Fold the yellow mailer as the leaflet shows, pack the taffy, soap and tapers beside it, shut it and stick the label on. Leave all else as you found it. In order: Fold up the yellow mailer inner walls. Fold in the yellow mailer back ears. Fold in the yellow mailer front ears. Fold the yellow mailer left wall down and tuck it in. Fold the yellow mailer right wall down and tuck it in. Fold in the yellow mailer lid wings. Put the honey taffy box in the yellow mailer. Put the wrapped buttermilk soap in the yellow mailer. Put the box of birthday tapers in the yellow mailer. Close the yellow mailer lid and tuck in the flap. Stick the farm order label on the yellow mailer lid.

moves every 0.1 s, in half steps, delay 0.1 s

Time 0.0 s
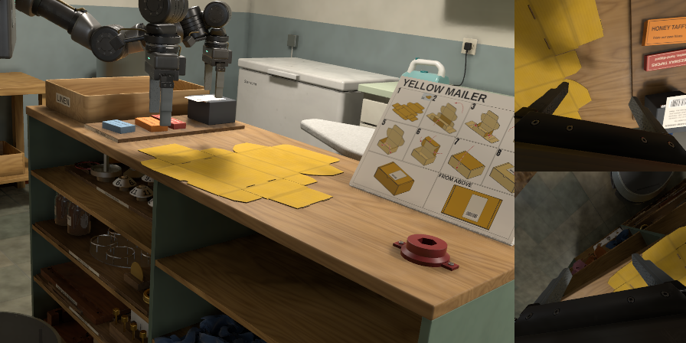C516 R462565553500600500469500595110e424459521 L481575690500600500469500595110e408545696

hold
L500500502
L504500506502502496500
L507500515505508492500
L510498523509514487500
L514498533513520483500
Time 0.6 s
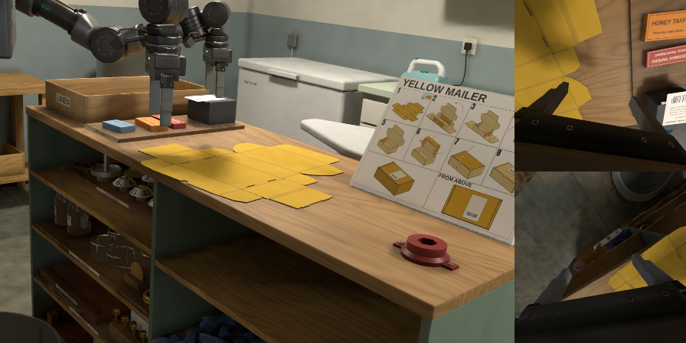C516 R462565553500600500469500595110e424459521 L482575692503600502472499596110e407546696

L517496539518526477500
L521492546520532471500
L523486546527538466500
L523476544533546462500e473540538
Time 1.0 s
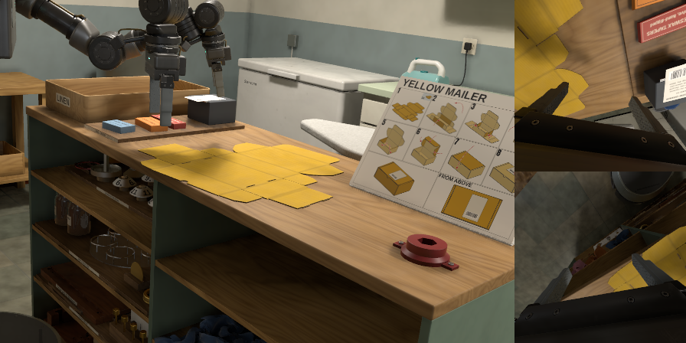C516 R462565553500600500469500595110e424459521 L485574699521597512489491599110e405552701

L526460530541558457500e473536542
L536428505550572448500e478526553
L547386459561590438500
L549354405565600437500
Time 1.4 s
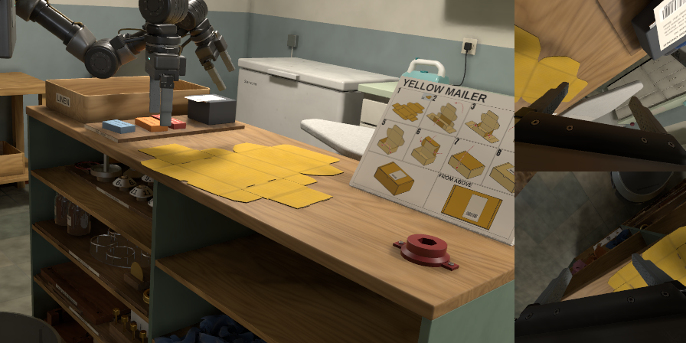C516 R462565553500600500469500595110e424459521 L491563703557579522521460589110e400559710

L538348360563602440500e525440568
L520368337560598450500e536416563
L496402333561596460500e538402559
L473442344562594470500e532398554
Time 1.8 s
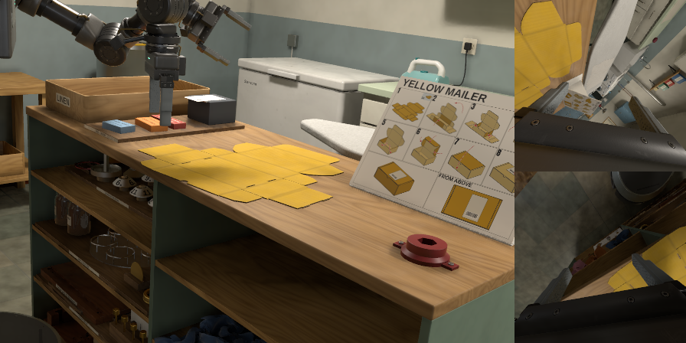C516 R462565553500600500469500595110e424459521 L497537677589546498543419539110e403549723

L450484364564592481500e526392556
L433524399565586493500e520384556
L420560438566580505500e514382555
L413586482567574515500e504382548
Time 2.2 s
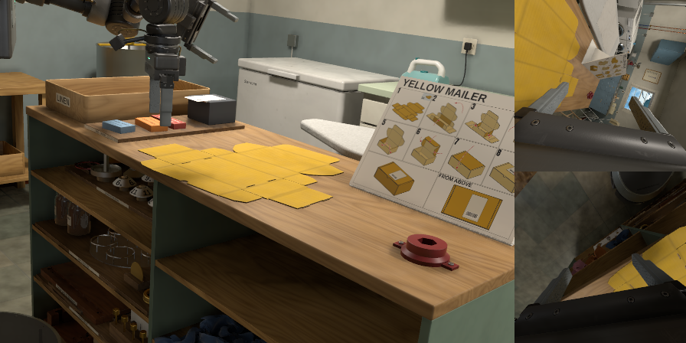C516 R462565553500600500469500595110e424459521 L487536653583544465538411476110e409529733

L410602525567564523500e496386548
L409604568564556529500e489388547
L408600602559546536500e483392543
L409588626555536540500e479398537
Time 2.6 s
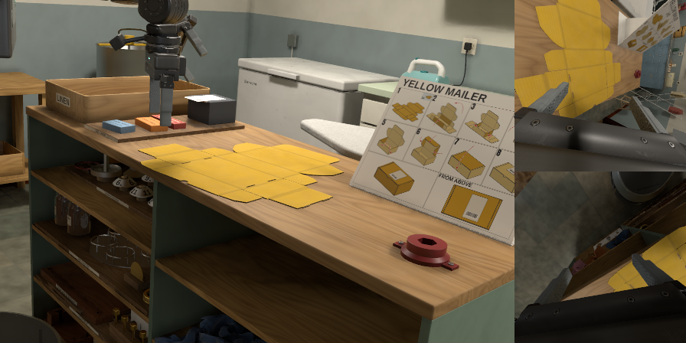C516 R462565553500600500469500595110e424458521 L469556659557572461529438427110e408508743

L410570640549526542500e473404536
L409552646543518543500e472412530
L413534642537510541500e470422528
L418520630531506538500e472432520
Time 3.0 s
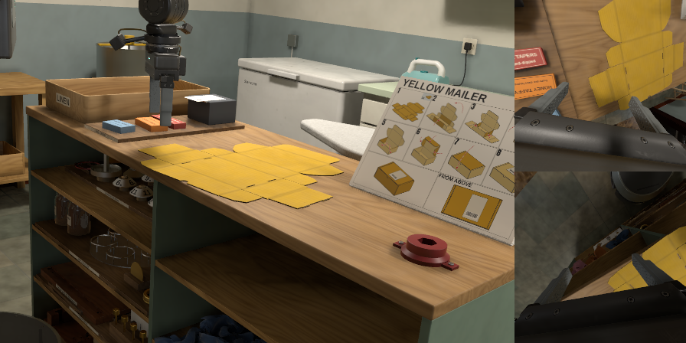C516 R462565553500600500469500595110e424459521 L449570689526595482528475407110e402487752

L425510617526502534500e473438516
L437500596520500530500e477450512
L446496578516498525500e481460509
L460494557511498519500e486470505
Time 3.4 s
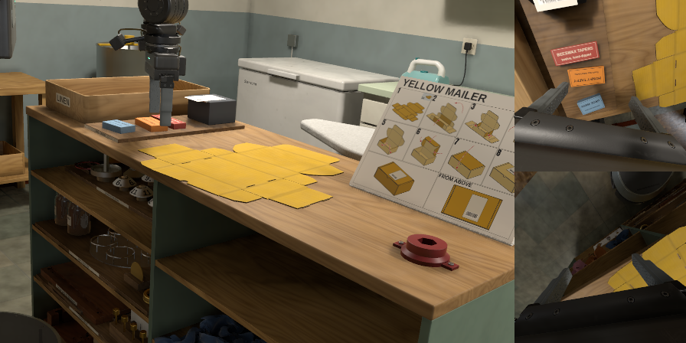C516 R462565553500600500469500595110e424459521 L437571707508600496530494405110e398479755

L473496538507498513500e490480503
L487496519e494490502
L495498508
hold
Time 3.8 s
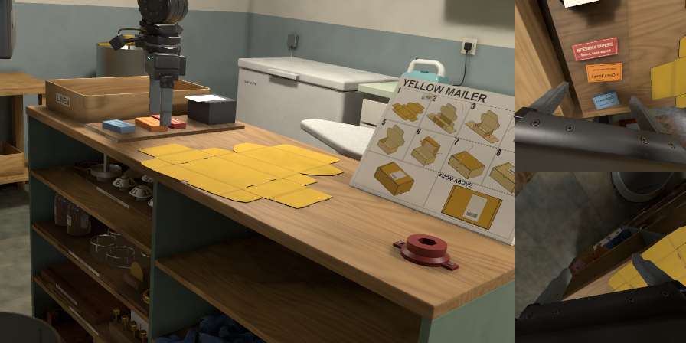C516 R462565553500600500469500595110e424459521 L432571714500600500531500405110e396475756

hold
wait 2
R498498496
R499496490500498498500
R499494484502496498500
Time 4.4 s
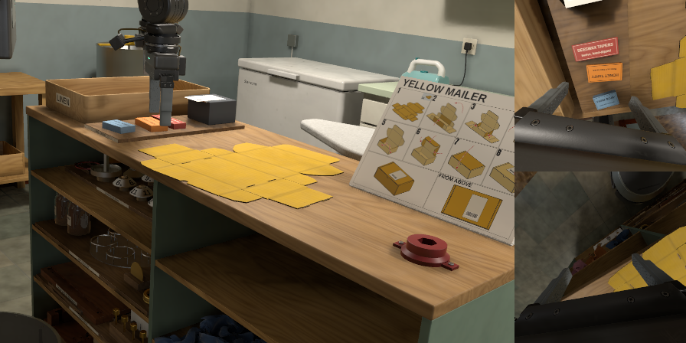C516 R462565553500600500469500595110e423459521 L432571714500600500531500405110e396475756

R498494478502494496500
R496494472502494496500
R494492469502492494500
R493494465504490494500
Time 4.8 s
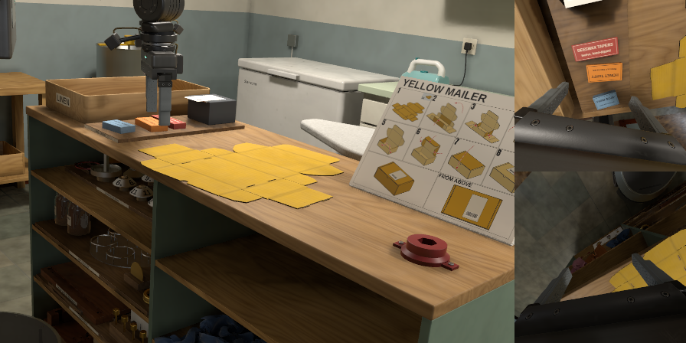C516 R462564548502600501465500594110e420459516 L432571714500600500531500405110e396475756

R491496465504488494500e463510463
R489498465506486494500
R488502467506484494500
R484508469509482493500
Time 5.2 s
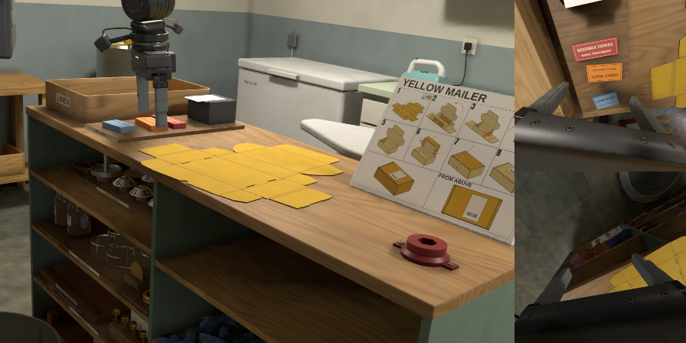C516 R459563541506600506456497590110e410463507 L432571714500600500531500405110e396475756

R484512473509478493500
R481516481511476493500e455546455
R483522491511472493500e461554457
R482528501511468491500e465564459
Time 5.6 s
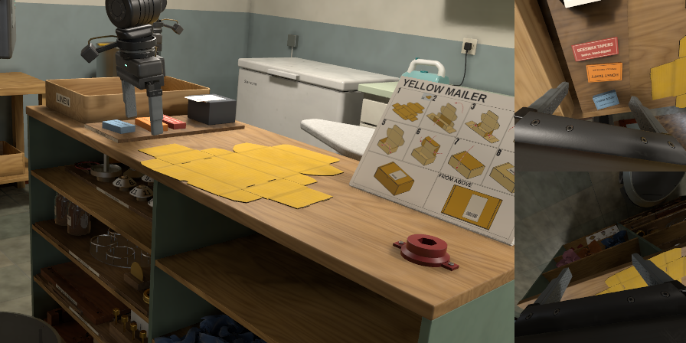C516 R456567537510598515442494581110e401472498 L432571714500600500531500405110e396475756

R485532513513464491500e471568464
R486536525515462489500e474574468
R489538537515458487500e486582477
R492538552513452485500e495584482
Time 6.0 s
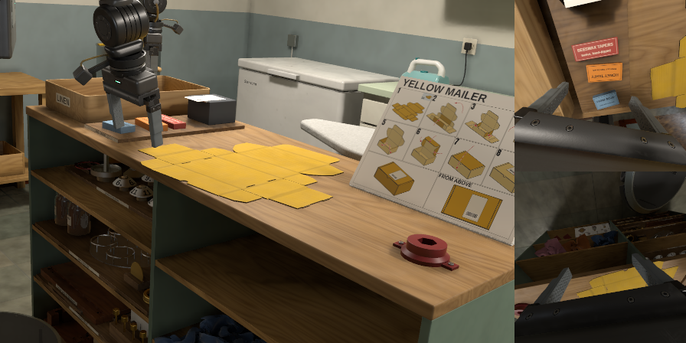C516 R454572540512596525425492566110e397482493 L432571714500600500531500405110e396475756

R497536566515446485500e509588491
R502532578515444483500e520586497
R506528589513440481500
R507522601514438477500e539578515
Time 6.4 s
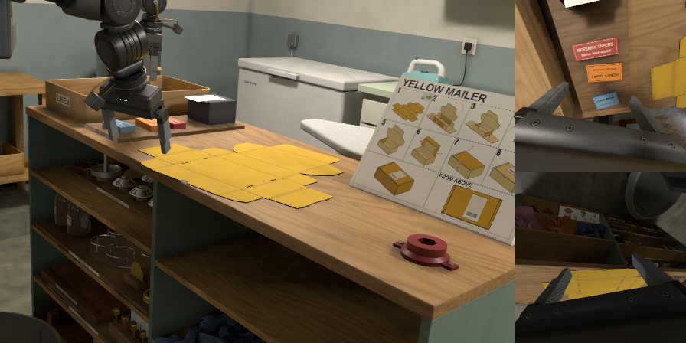C516 R453579553510592538406496534110e398498490 L432571714500600500531500405110e396475756

R506518607512434475500e552572526
R510508615512432473500e560560534
R509500617510430471500e569550543
R507494619508430471500e576536552
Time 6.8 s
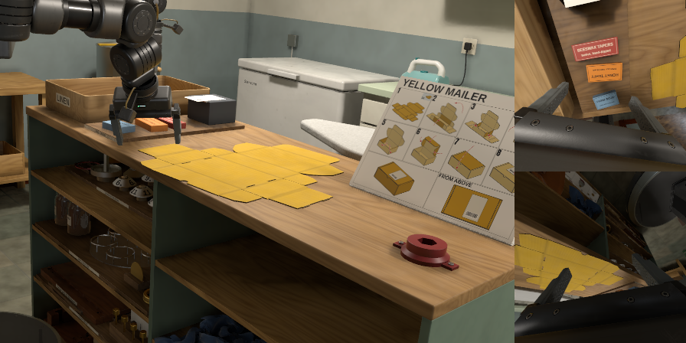C516 R455582574506587549401512491110e407513495 L432571714500600500531500405110e396475756

R503494625506428470500e588528565
R498494632506428474500e596522579
R490496636505430480500e601514594
R482496633501434486500e601494602
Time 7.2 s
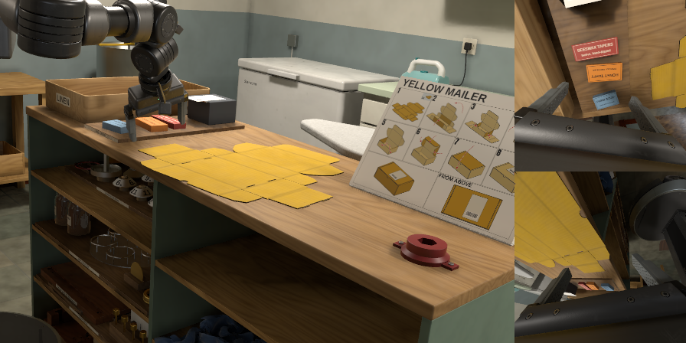C516 R456581598496584554420530447110e424519507 L432570714500600500531500405110e396475756

R477494623497436486500e598478611
R478490607493438483500e590458615
R481488589489440481500e576448614
R487488573487444481500e566438613
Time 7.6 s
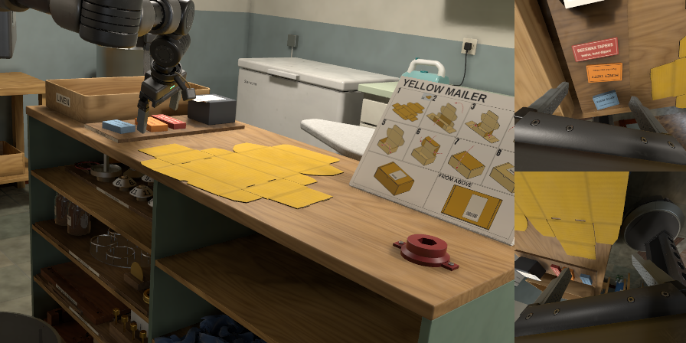C516 R452580621483587547453534419110e443516528 L432571714500600500531500405110e396475756

R492488558484446479500e554430610
R499488544482450479500e543422603 L500500500
R504486532480454478500e531420597
R511484521480462478500e518420590
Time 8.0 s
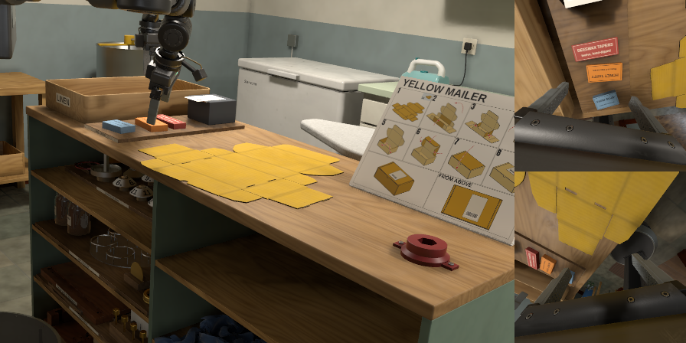C516 R451578632481594530490528405110e454503550 L432570714500600500531500405110e396475756

R513486511480466478500e508424583
R518484505481470481500e501428572
R520482501481472483500e497436566
R522480500483476483500e494442558
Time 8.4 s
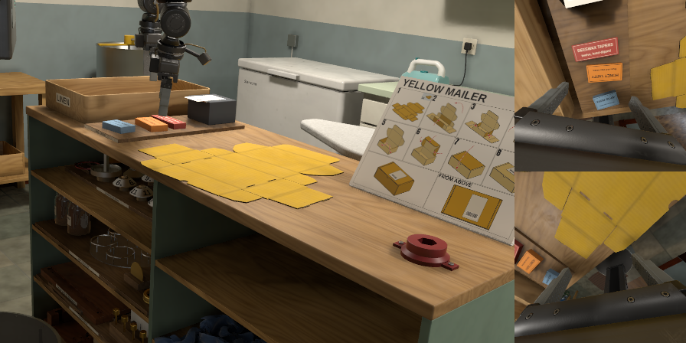C516 R454575634489599513515515402110e456488566 L432571714500600500531500405110e396475756

R520482497485482485500e493452548
R518486497487486487500e491458539
R514488495491490491500
R510490497492492493500
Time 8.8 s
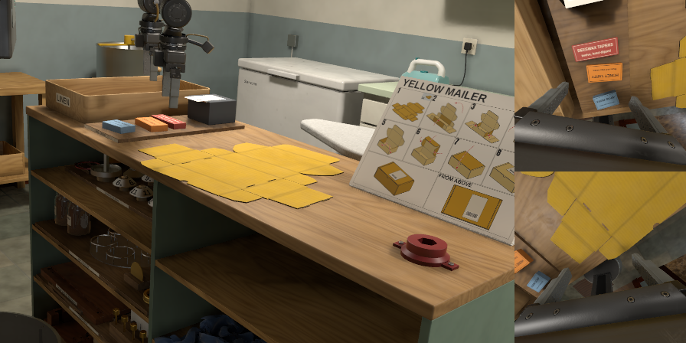C516 R458572634498600503528503404110e455478575 L432571714500600500531500405110e396475756

R506494498
R502498498
hold
hold
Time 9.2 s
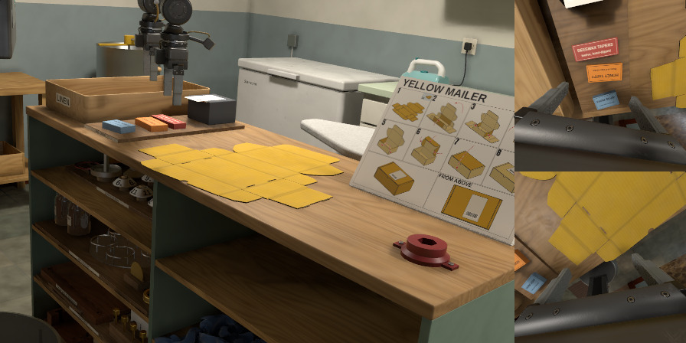C516 R459571633500600500531500405110e454476578 L432571714500600500531500405110e396475756

hold
B500500498
B500500493
B500500484
B500500475
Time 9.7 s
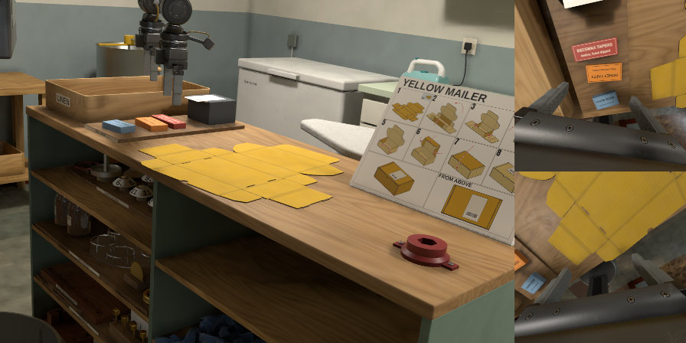C516 R459571633500600500530500405110e454476577 L433571714500600500530500405110e396475756

B500500466
R500500496 B500500459
L500500496 B500500451
B500500445
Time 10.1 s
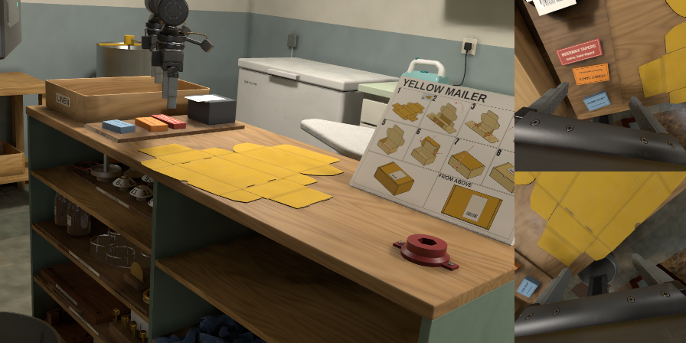C516 R458571621500600500521500402110e448476566 L440571704500600500522500402110e407475749

R498500498 B500500438
L500498498 B500500432
B500500427
B500500423
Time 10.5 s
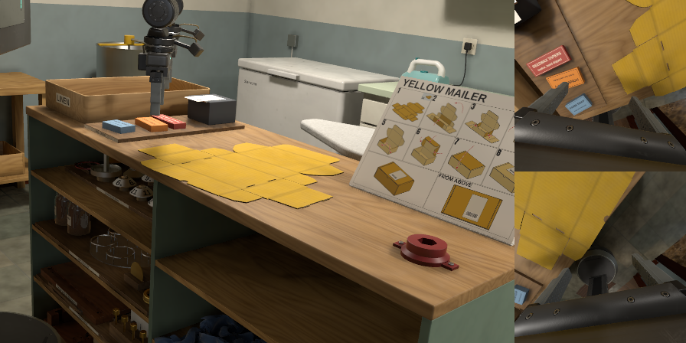C516 R453571598500600500504500400110e434476545 L450571683500600500504500400110e426475733

B500500419
L500500500 B500500415
B500500414
R498498498 B500500413
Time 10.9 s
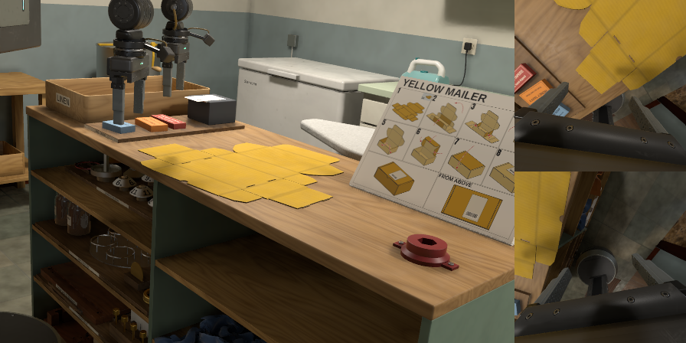C516 R441571570500600500481500402110e411476523 L458571653500600500481500402110e445475707

B500500412
L498498500 B500500412
B500500414
B500500417
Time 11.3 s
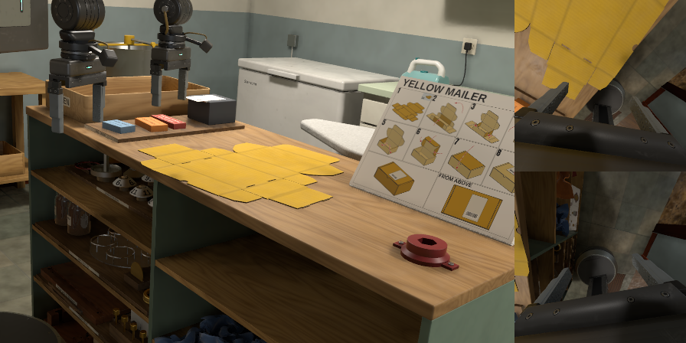C516 R421571543500600500457500410110e380476505 L458571620500600500457500410110e460475675

R500500502 B500500420
L500500502 B500500425
B500500429
B500500434
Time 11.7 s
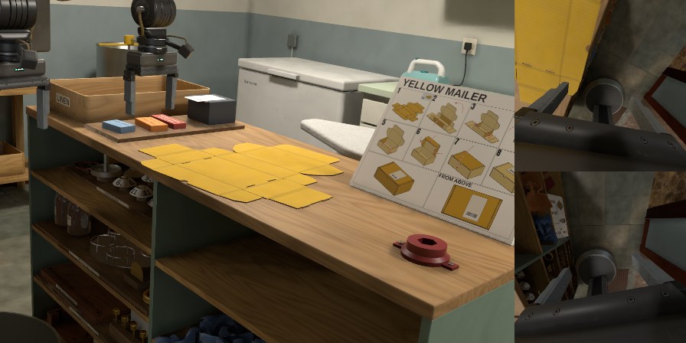C516 R397571524500600500437500422110e348476497 L451570590500600500438500422110e465475644

B500500441
B500500447
R502500502 B500500454
L502500502 B500500462
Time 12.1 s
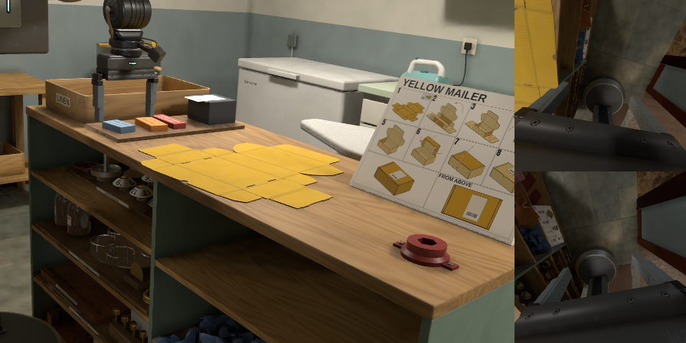C516 R375571512500600500424500436110e319476495 L440570567500600500424500435110e464475615

B500500470
L502500504 B500500479
R502498502 B500500487
R504498502 L502500504 B501500495
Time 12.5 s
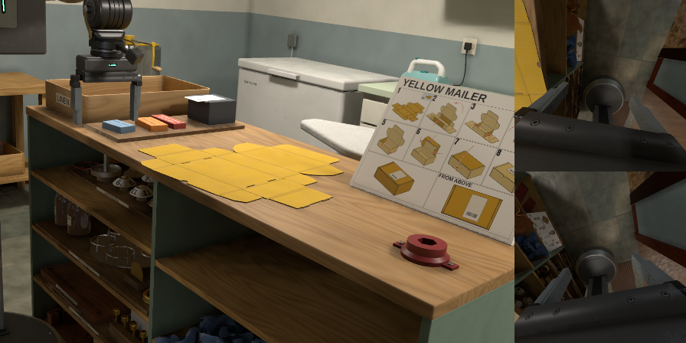C516 R365571509500600500419500441110e311476496 L434571559500600500419500441110e463475607

B506500500
R502500500 L502500500 B514500501
B523500501
B532500501
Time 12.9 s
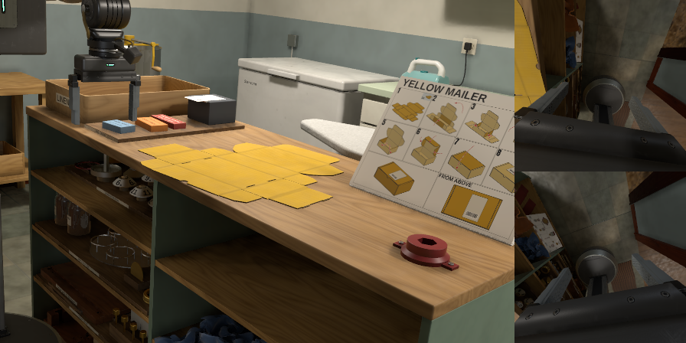C516 R367570507500600500418500442110e313476492 L436570556500600499419500442110e466475602

B541500501
B548500501
B554500501
B560500501
